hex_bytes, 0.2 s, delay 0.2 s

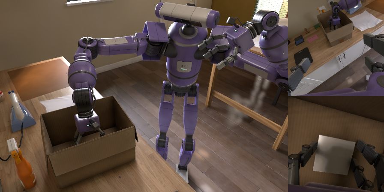R -235 731 668, 6 97 -24, -89 -5 -45, 94. L 259 355 787, -80 58 -15, -19 0 98, 128. Camera 778, 0 56 83, 100 0 0

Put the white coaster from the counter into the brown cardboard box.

7F47FA83F8008008004D1800800800800800800000
